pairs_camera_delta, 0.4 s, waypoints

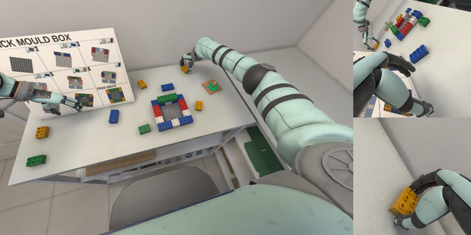R 54 -285 745, -4 49 87, -59 -72 37, 47, tips 13 11 105, 20 70 106, 5 71 106. L -422 -26 500, -4 48 88, -95 24 -18, 62, tips 13 -2 104, 20 -77 105, 6 -77 105. Base. Head -15 53. Camera 529, 4 -48 -87

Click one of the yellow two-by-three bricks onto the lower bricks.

R: position x=+1 y=-5 z=-10 rotation rx=-0.1 ry=+0.3 rz=+0.4 grip=-20 thumb thumb_x=+1 thumb_y=+19 thumb_z=-3 index index_x=-1 index_y=-9 index_z=-1 middle middle_x=+0 middle_y=-10 middle_z=-2 | L: position x=+0 y=+0 z=+0 grip=+1 thumb thumb_x=+0 thumb_y=+0 thumb_z=+0 index index_x=+0 index_y=+0 index_z=+0 middle middle_x=+0 middle_y=+0 middle_z=+0 | base forward=+0 left=+0 turn_left=+0.0
